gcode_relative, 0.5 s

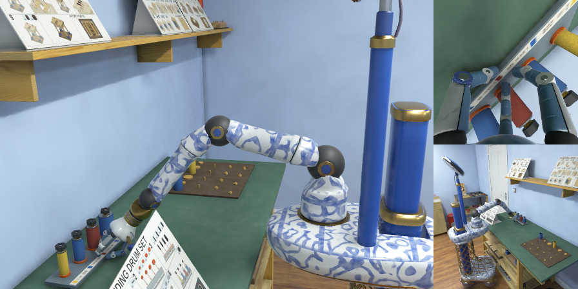R 770 132 27, 64 22 -73, 69 23 68, 26, tips 0 -22 146, 17 10 146, -17 10 146. Base. Camera 43 1273 772, 26 -92 -28, -96 -26 -3

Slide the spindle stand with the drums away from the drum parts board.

G91 G1 X19.6 Y10.3 Z-0.1 A0.0 B0.0 C0.0 S9.9
M100 (thumb) 0.0 1.0 0.1
